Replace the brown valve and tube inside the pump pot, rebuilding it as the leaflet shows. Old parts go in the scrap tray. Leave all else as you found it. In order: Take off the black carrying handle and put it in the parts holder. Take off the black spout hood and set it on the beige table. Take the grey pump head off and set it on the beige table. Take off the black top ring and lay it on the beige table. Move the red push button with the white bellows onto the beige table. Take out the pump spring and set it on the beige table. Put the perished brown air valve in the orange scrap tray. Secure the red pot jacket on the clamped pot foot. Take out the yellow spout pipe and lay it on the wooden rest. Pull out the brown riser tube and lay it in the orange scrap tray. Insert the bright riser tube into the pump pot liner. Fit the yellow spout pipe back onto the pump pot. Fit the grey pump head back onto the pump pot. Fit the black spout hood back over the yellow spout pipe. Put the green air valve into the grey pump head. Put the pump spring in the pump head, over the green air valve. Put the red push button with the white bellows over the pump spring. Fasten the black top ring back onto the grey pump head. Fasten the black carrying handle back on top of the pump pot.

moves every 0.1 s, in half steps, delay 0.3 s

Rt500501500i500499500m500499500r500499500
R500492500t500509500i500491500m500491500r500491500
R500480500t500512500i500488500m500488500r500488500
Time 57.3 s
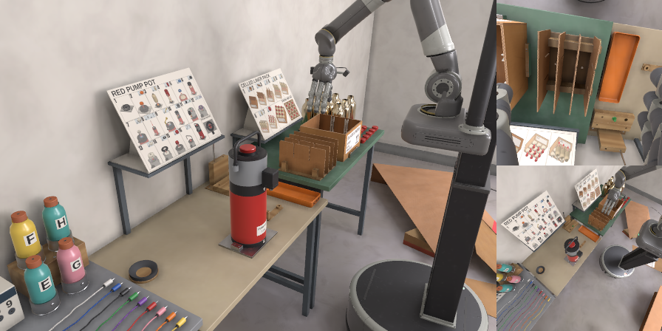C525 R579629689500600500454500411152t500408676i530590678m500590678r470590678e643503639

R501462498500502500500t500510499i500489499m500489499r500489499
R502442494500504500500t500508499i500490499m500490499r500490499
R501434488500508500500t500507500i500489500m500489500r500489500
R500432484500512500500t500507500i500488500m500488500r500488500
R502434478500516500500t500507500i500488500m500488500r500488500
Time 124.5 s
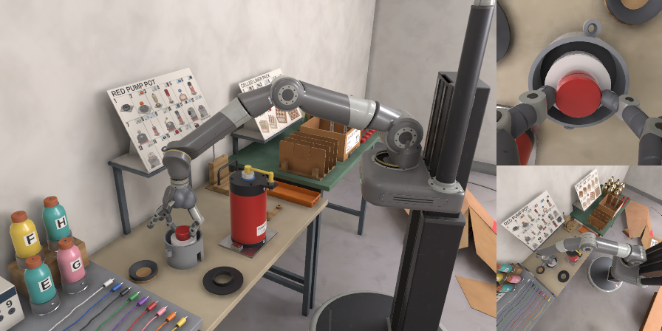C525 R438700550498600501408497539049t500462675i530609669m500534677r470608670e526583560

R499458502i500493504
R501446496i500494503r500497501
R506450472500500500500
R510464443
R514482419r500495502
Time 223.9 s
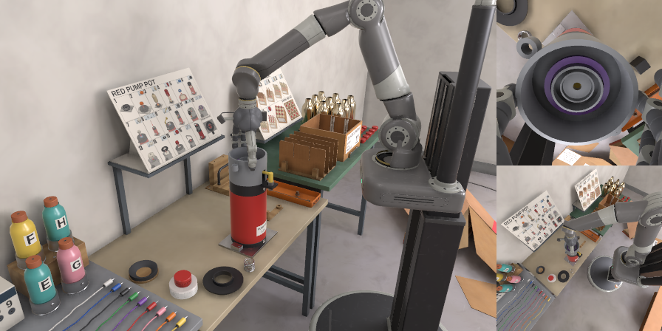C525 R496642578499600503481497598128t500421676i530594677m500573678r470602674e582525572

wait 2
R498500499
Rt500525503m500461500r500505497
Rt500508502m500487502r500502499
Rt500499500m500501500r500501500
Rt500498500m500502500r500499500
Rt500497500m500503500
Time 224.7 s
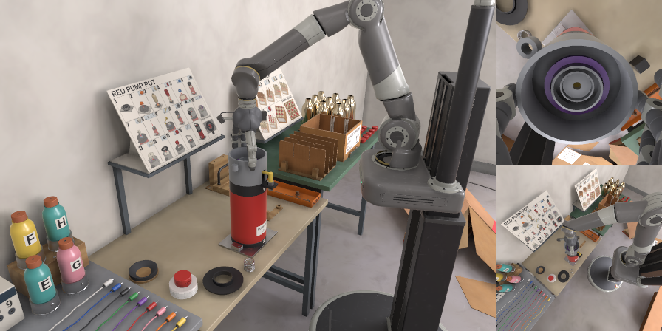C525 R496641578500600503481497598129t500421676i530594677m500573678r470603674e582525572

Rt500497500m500503500r500497502
Rt500495500i500515492m500508500r500510494
Rt500498500i500517491r500515490
Rt500499500i500520488m500504500r500515489
Ri500516489r500508494
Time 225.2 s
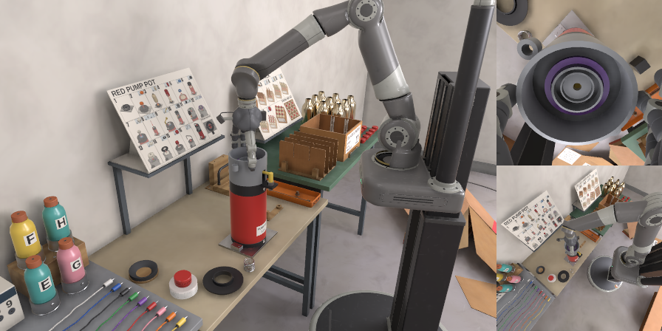C525 R495641578500600503481497598138t500416676i530595676m500578678r470602674e582525572

R502498501i500513490r500505496
R502488501r500505496
R500472500t500503500i500504496m500496500r500509492
R499450502t500511500m500488500
R505434505t500511500m500488500
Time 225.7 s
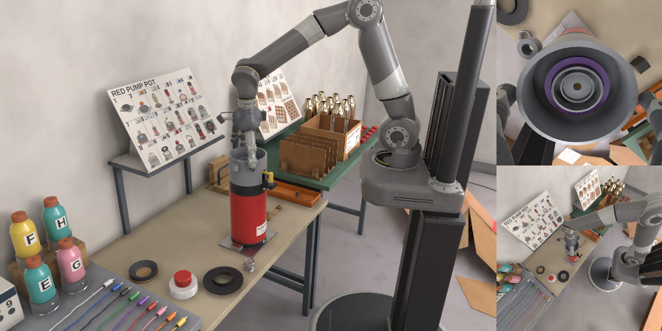C525 R496641578500600503481497598146t500414676i530622660m500583678r470616665e583524572

R520436524500504500500t500509500i500501499m500489500
R538450544501510498500t500506500m500488500
R550480560501514498500t500505500m500488500
R557510566500516500500t500506500m500488500
R559526570500516500500t500508500m500488500
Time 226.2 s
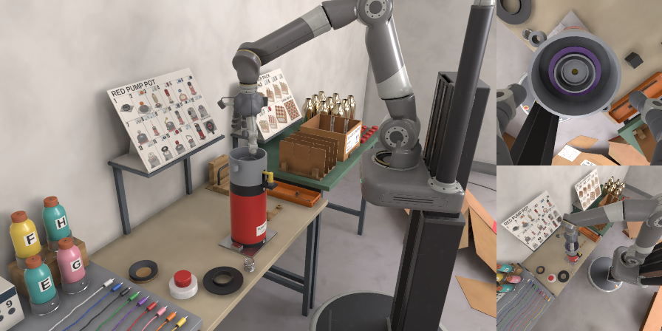C525 R499627582499600503483497599120t500426676i530624657m500569678r470620661e592521569

R559528570501516498500t500509500m500488500
R559526570501516498500t500509500m500488500
R560526569500516500500t500509499m500488500
R555532569500516500500t500509499m500495500
R549536572500518500500t500510500m500495500
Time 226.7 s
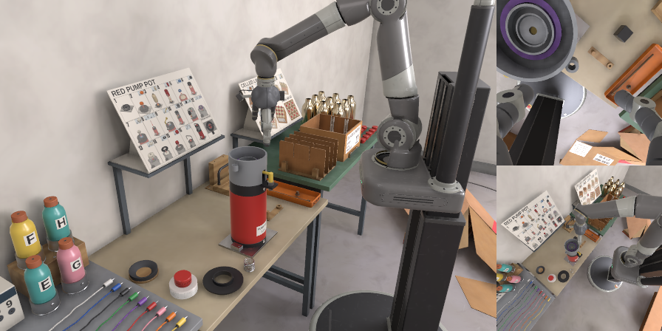C525 R515630600500600503499497600091t500436676i530624657m500550678r470620661e600519568

R534546572502522499500t500510500
R521558568502524499500t500512500
R498568560502524501500t500502500e456520552
R475572551502526501500t500506500i500498502m500488498r500503497
R456572538502524501500t500503500i500501500m500499500r500505496
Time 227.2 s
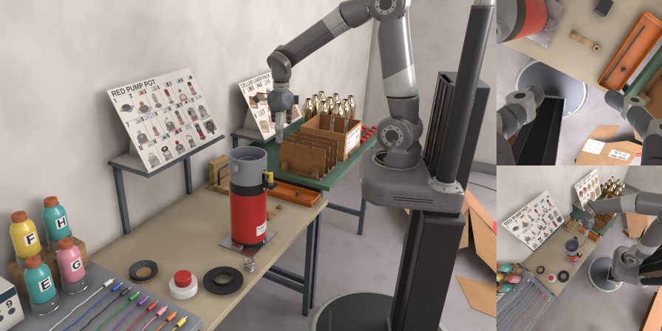C525 R528641619501600503517497599068t500449676i530624657m500540678r470620661e598520574

R443570526502520501500t500505500m500502500
R439570518502520501500t500504500
R439572516501518502500r500504496
R440576514501516502500r500503497
R444578514501514502500
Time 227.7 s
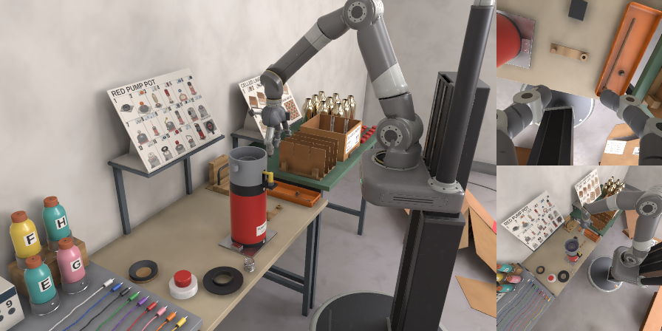C525 R519661631502600503538497592059t500456676i530624657m500538678r470622659e580530589

R451580511501512502500
R456584510501510502500e442558530
R462588510502508501500e446560529
R466588509502506501500
R473586507
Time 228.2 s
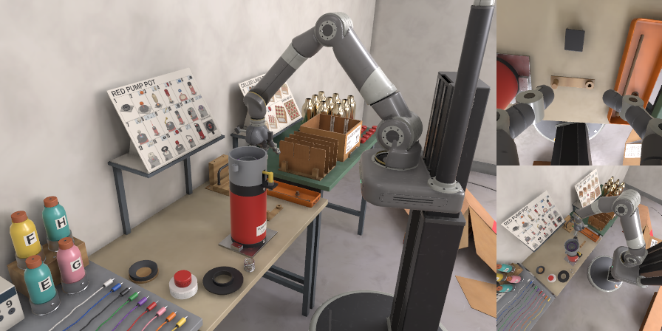C525 R505682636503600502551497586058t500458676i530623659m500539678r470622659e562545599

R480580505501502502500
R486558504
R491536502
R496514499
hold
